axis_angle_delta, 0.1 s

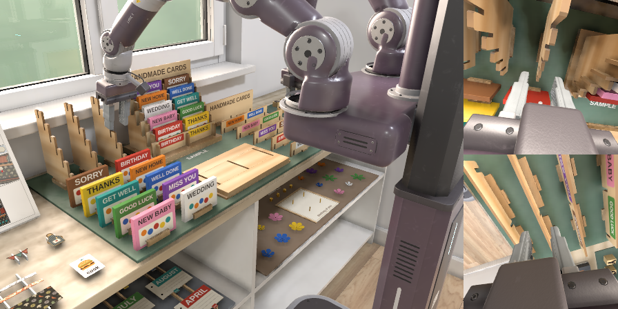R 367 -250 884, 0 -4 -100, 98 -19 0, 30. L 607 277 914, 21 0 -98, 0 -100 0, 36. Base. Camera -298 857 1289, 59 -69 -42, -76 -65 1

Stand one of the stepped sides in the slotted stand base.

right position: -0.3 2.6 -1.2; rotation: 0.00 0.01 1.00 7.5
left position: 0.0 0.0 0.0
base: 0.0 0.0 0.0
